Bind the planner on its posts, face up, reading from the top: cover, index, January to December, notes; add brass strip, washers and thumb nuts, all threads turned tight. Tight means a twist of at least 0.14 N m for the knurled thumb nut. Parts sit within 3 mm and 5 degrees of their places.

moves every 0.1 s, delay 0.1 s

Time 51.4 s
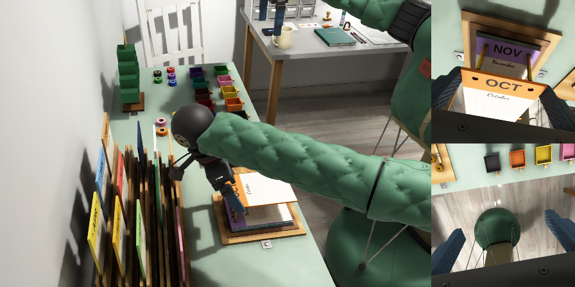C538 R541593508500600500476500597110e562575626 L513649397542591506484500599104e603591334

hold
L501499500
hold
hold
L501501500
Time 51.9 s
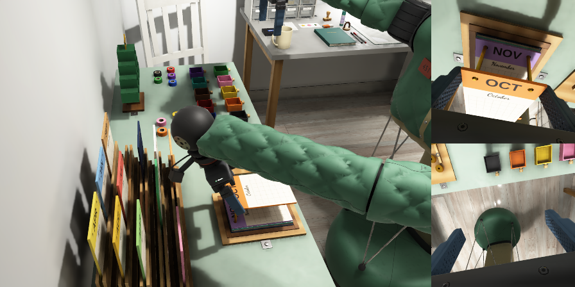C538 R541593508500600500476500597110e562575626 L513650397542591506484500599104e603591334

L501506500
L502513499
L502518499
L501520500
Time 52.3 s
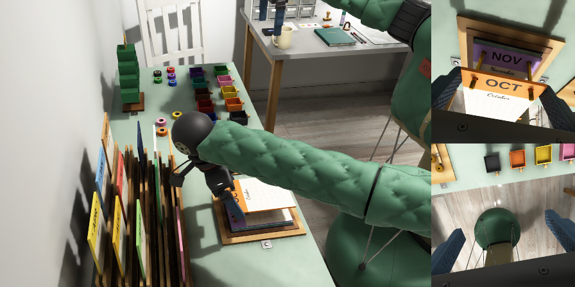C538 R541593508500600500476500597110e562575626 L513656396542591507484500599104e603594334

L501520500
L501514500
L501508500
L501502500
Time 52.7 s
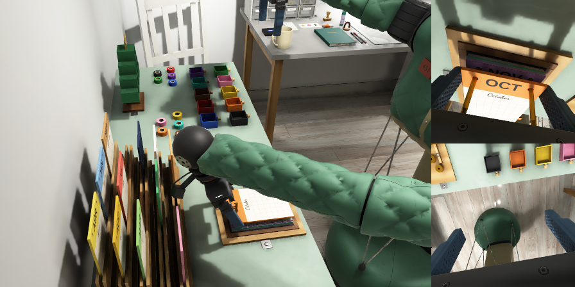C538 R541593508500600500476500597110e562575626 L513662397542591507484500599104e602598334

hold
hold
L501499500500500500510
hold
hold
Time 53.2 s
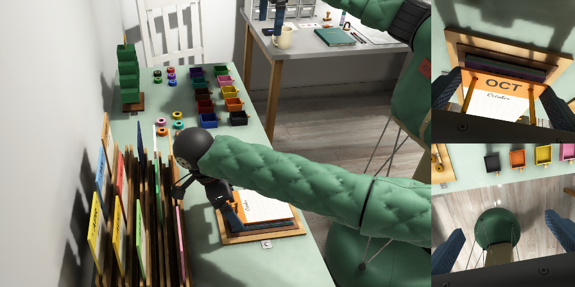C538 R541593508500600500476500597110e562575626 L513663397542591506484500599104e602598334

L501498499
L501497499
L501492500
L501484500500500502500e497495503
